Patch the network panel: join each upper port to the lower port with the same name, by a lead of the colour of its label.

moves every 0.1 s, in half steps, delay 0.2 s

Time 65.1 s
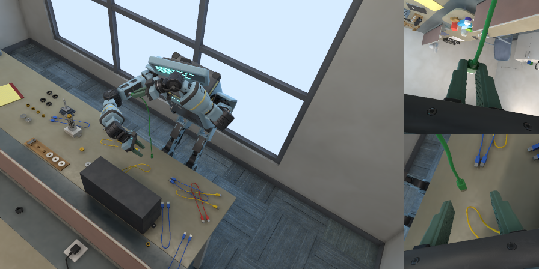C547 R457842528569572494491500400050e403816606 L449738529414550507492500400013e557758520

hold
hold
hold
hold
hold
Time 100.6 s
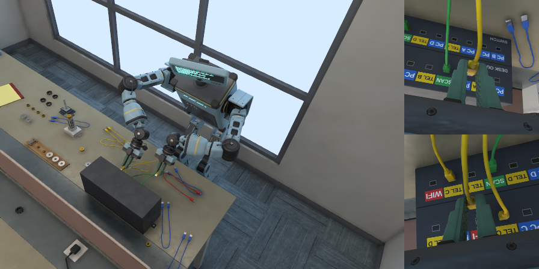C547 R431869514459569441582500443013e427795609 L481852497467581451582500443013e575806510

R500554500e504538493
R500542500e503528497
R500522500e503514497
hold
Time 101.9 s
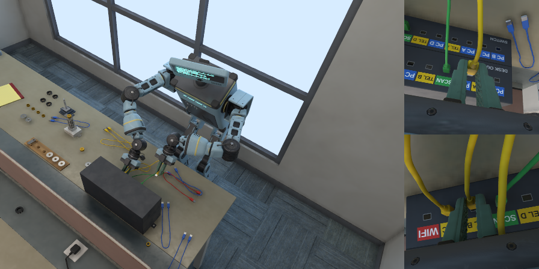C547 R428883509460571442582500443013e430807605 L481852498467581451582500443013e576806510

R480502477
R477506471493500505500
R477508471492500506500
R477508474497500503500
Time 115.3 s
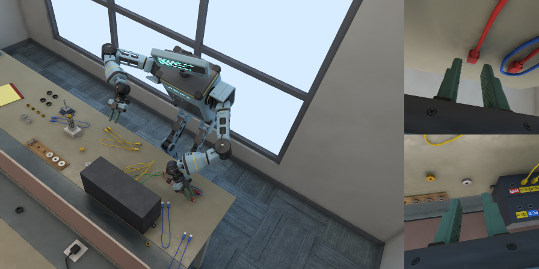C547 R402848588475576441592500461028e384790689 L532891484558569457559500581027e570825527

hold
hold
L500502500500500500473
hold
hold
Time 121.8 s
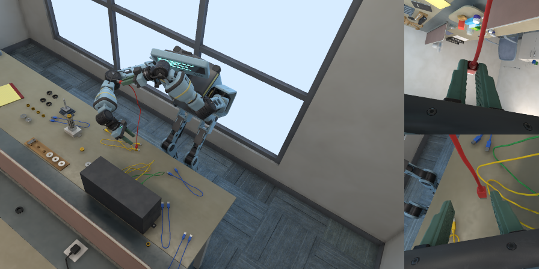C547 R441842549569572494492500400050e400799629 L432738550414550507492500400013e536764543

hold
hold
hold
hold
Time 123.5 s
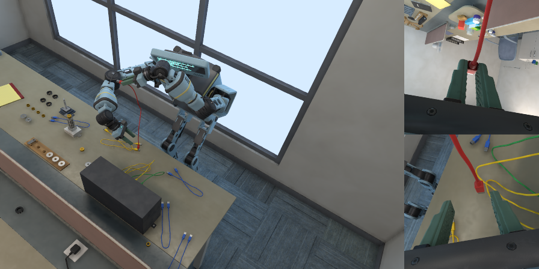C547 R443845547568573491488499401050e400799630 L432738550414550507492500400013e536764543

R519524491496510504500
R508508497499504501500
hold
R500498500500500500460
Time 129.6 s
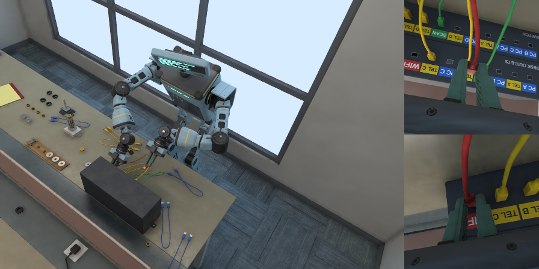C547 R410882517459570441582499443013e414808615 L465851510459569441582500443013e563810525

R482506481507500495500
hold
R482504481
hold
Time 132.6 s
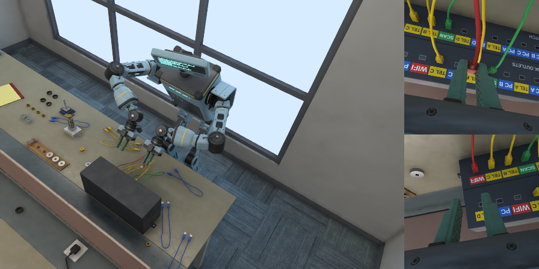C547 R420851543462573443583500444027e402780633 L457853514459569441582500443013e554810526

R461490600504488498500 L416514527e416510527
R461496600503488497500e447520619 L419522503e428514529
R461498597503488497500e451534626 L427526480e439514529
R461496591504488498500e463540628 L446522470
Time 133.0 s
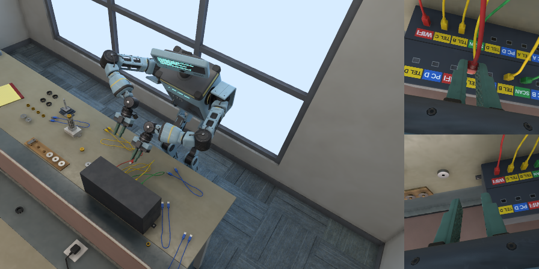C547 R412848566467574442587500451027e390779657 L439857519459570441582499443013e536813532

R466498582504488498500e478538617 L469516469
R474498568504490498500e489528598 L488508478
R480496552503492500500e497524575
R489498527503494500500 L500500497
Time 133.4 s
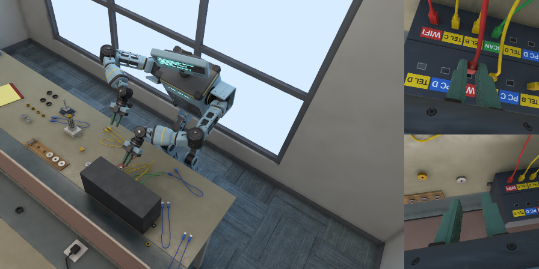C547 R405848584474576441591500459027e384787683 L431860514459569441582500443013e529815535

hold
hold
hold
L492500485501498501500
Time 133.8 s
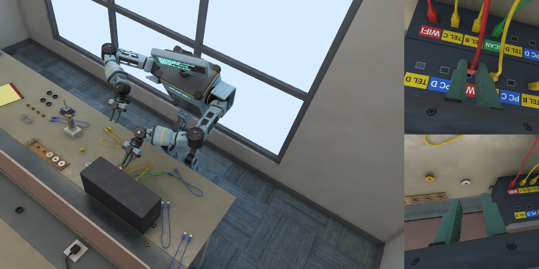C547 R403847587475577441592500462027e384789688 L431860513459569441582500443013e529815535

L483502471503496500500
L482502473
L488502481
L489500485
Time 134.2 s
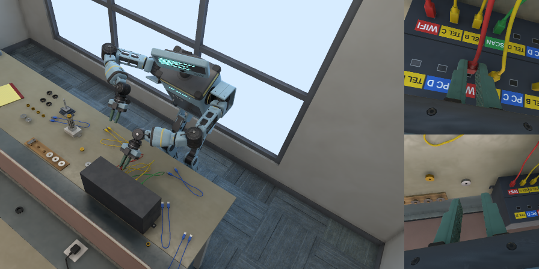C547 R403847587475577441592500461027e384789688 L428861509460570441583500444013e527815537

L489502479
L487504475499500501500
L486506471496500502500
L481508467493500505500
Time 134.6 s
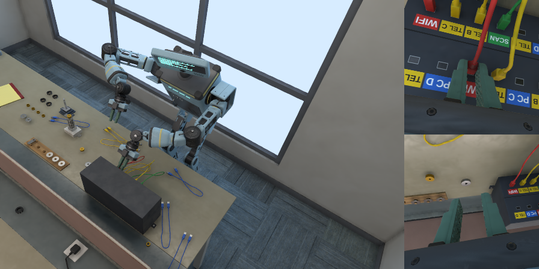C547 R403847588475577441592500461027e384789688 L426861507460571442583501444013e525815538

L480510466490500508500
L481510464494500503500
R494506495 L483508465501500499500
L484510467503500500500
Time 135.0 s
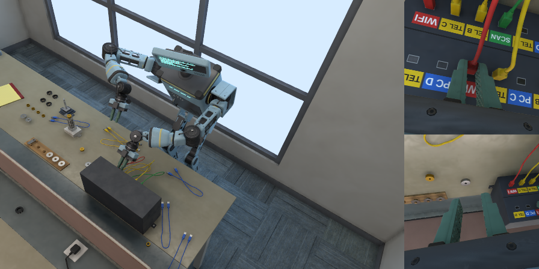C547 R404847588475577441592501461027e384789688 L426861506460570441583500444013e524816539

hold
L481510467
hold
L481510467
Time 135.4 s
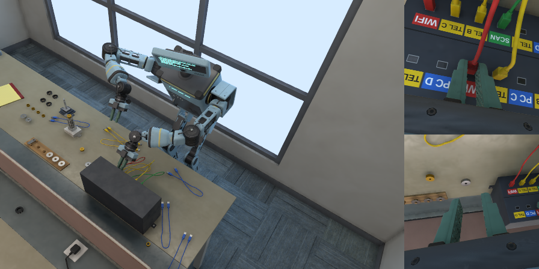C547 R404847588475577441592501461027e384789688 L426860506462573444583500444013e523815539

L481510467492500506500
L481512467488500511500e500504500
L481512467482500514500
L481510467493500505500
L481508467508500497500
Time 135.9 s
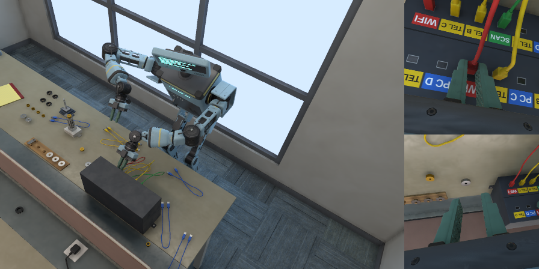C547 R404847588475577441592500461027e384789688 L426861506460570441583500444013e524815538

L481510467503500500500
L483510468493500507500
L483510468490500508500
hold
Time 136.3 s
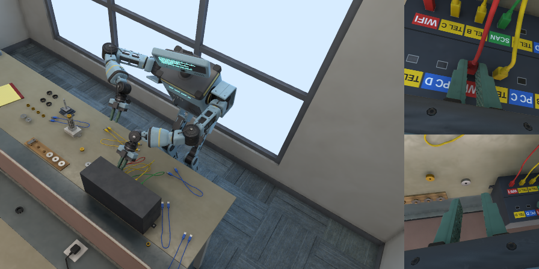C547 R404847588475577441592500461027e384789688 L426861506462573443583500444013e523815539

hold
L492506485497500503500
L501502499499500501500
L501500501500500500500
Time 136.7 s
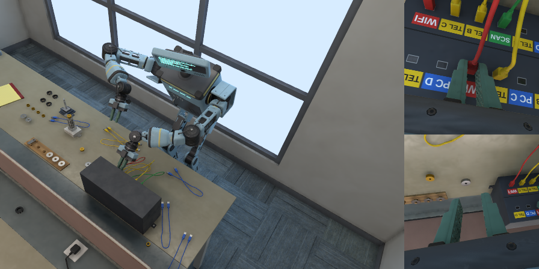C547 R404847588475577441592500461027e384789688 L426861506461572443583500444013e524815539

L500500500500500500514
L499500499
hold
hold
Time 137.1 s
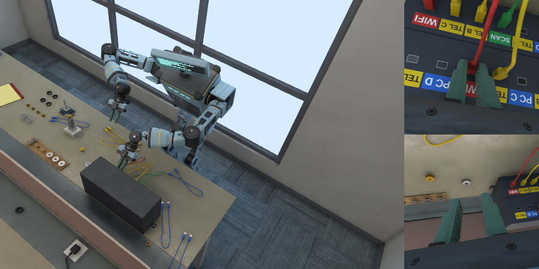C547 R403847587475577441592500461027e384789688 L426860506461572443583500444026e524815538

L501498501
L508488510
L514474521e512480489
L520464529e518474486
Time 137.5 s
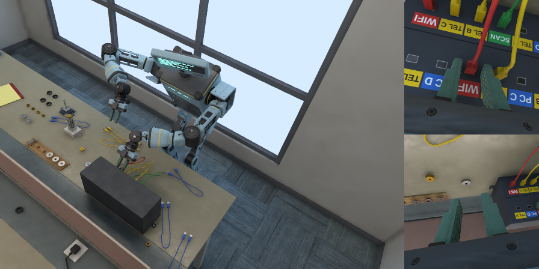C547 R403847587475577441592500461027e384789688 L427860507461572443583500444027e525814538

L524456533e521474486
L529452537501510499500e534474480
L532448537504520498500e547472475
L534446534506528497500e553472475
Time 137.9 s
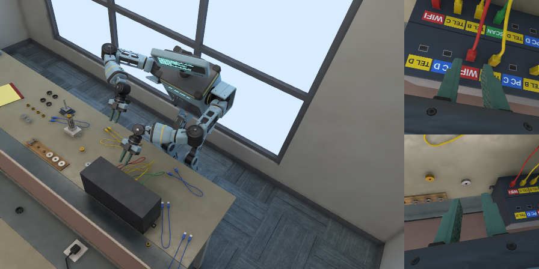C547 R403847587475577441592500461027e384789688 L432850514459572444581500441027e530809534

L535444529504532496500e560470476
L544450523504534496500
L551458519504536496500
L557466517504538496500
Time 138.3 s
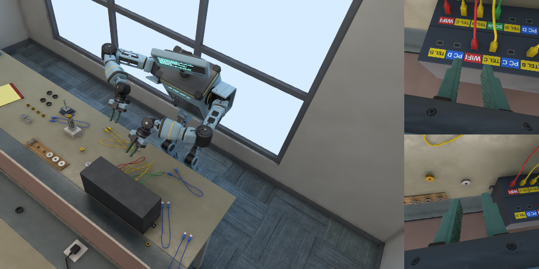C547 R403848587475577441592500461027e384789688 L440839521450575457565500424027e543803529

L565480518503536494500
L568488521503536494500
L570496521504536496500
L570506521504536496500e582502496
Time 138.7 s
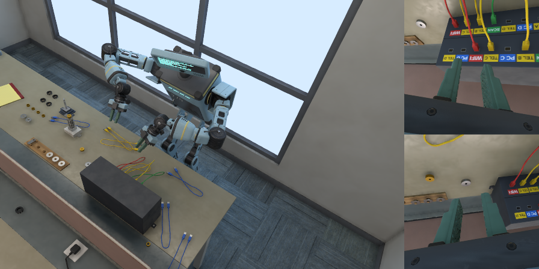C547 R403847587475577441592500461027e384789688 L454833525443577473542500409027e560801525

L569516519503536494500
L563526519501536493500
L559538518501536493500
L552552517501536496500
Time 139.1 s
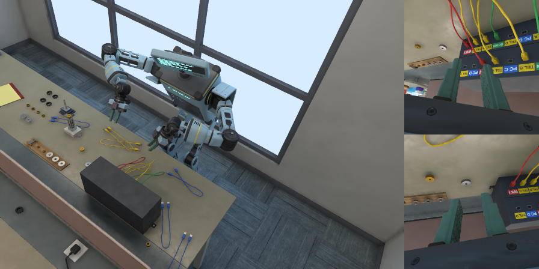C547 R403847587475577441592500461027e384789688 L469836530441580491515500401027e577803525

L545560513500536494500
L537564512500536494500
L530568511500536494500
L526570510500536494500e512522505
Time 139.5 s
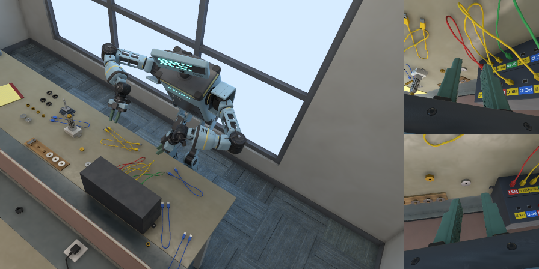C547 R403847587475577441592500461027e384789688 L480851533445583509484500401027e587810526

L525570509498536493500
L522566509497536494500
L520564507498534496500
L516550506497530497500
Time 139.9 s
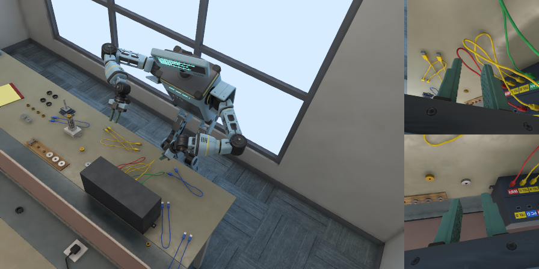C547 R403848587475577441592500461027e384789688 L485864535452585521461500408027e588815527

L512536505497524497500
L506520503497514497500
hold
hold
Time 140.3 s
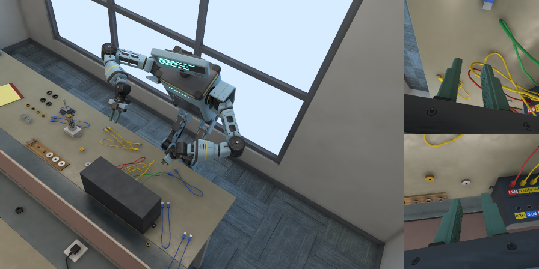C547 R403848587475577441592500461027e384789688 L487872536458586527445500416027e587819528

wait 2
B500501500
B500505500
B500512500
B500520500
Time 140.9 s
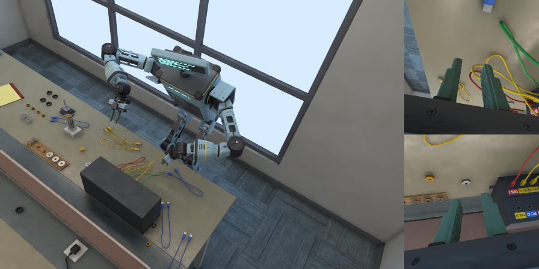C547 R403848587475577441592500461027e385789688 L488872536458587527445500416027e588819527

B500526501
B500529501
L501500499 B500529500
B500525500
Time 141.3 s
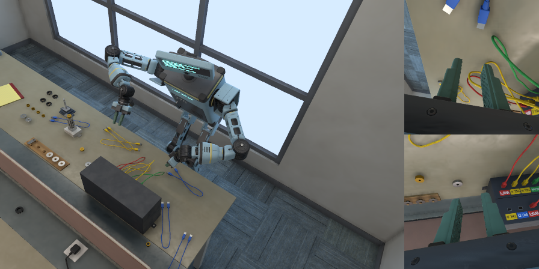C547 R413847581475577441592500462027e394789681 L497872529458587527445500416027e597819521

B500519500
B500511500
hold
hold
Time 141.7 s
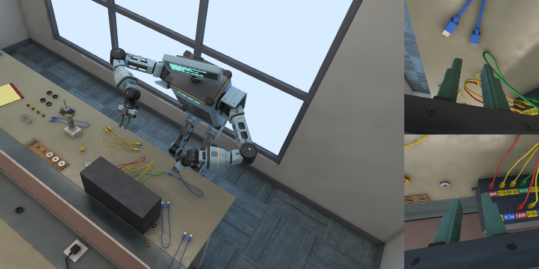C547 R420847575475577441592501461027e401789676 L505873524458586527445500416027e604819516

L496528502 B500500500
L496552502
L500540500501502499500
hold
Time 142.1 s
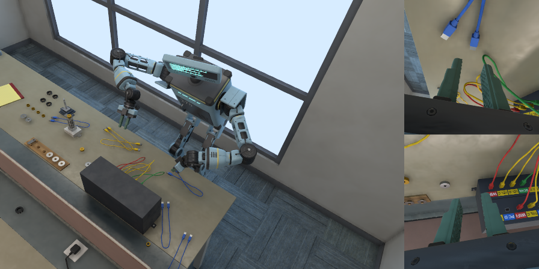C547 R420848576475577441592500462027e401789676 L504878524458587527445500416027e603821516

L499500501
hold
L499504501500498503500
L489518506506496514500
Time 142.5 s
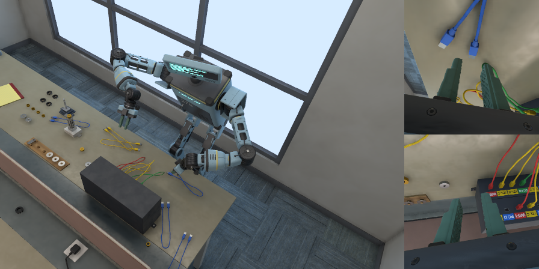C547 R420847576475577441592500462027e401789676 L504880524459587528445500417027e602822516

L478534512515492525500
L475542513520490532500
L479542508519490530500
L489538503509494519500
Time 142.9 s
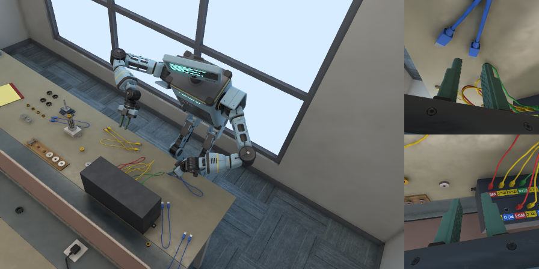C547 R420848576475577441592500462027e401789676 L500886527444576533449500414027e605829519

L497532500
L500518500
hold
hold
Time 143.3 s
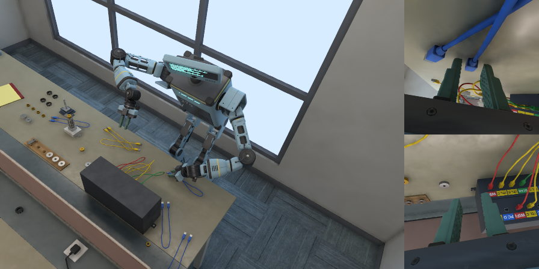C547 R420847576475577441592500462027e401789676 L498893527437569535451499413027e606835521

L501500501500500500473
hold
L500500500
hold
R499502499501502499523 L499498499e496492496
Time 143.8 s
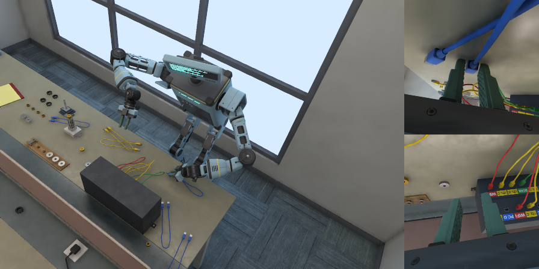C547 R420847576475577441592500462027e401789676 L499893527437569535451499413013e607835521

R492506500508508497500 L500480500
R482510500515514495500 L500458500
R477514493519520491500 L500436500
R480518487522522488500 L500420500
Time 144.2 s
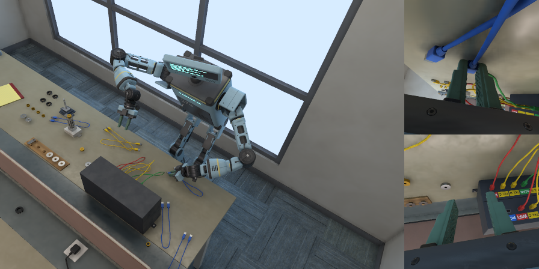C547 R419848576474580446591500458050e401788673 L498890527437569535451499413013e607832520

R496518480523524486500 L499406499501498501500
R511516473525524485500 L499398499501496501500e514454491
R523512472523524483500 L500394500503494503500e512452492
R526510475522526482500 L500396500503492503500e512458495
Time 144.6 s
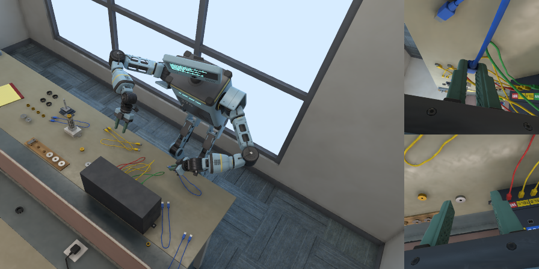C547 R416852572475590464582500443050e402784659 L498871527436569534452499412013e610824519

R528508474522526482500 L497396500502492504500e511464497
R531508474520524481500 L497394500503492506500e508462497
R531506474519524479500 L497394497503492506500e506462497
R533504476519524479500 L499396499502494504500e503462497
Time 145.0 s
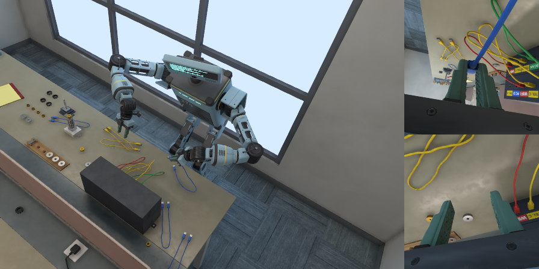C547 R423854566484598485570500428050e406783643 L498848527432567531458499409013e612815518

R534506477517526478500 L499396499502492504500
R536506476514526478500 L499396499502492504500
R537504474513524477500 L497396500502492504500
R537504474514524475500 L497394497503492506500e487460496
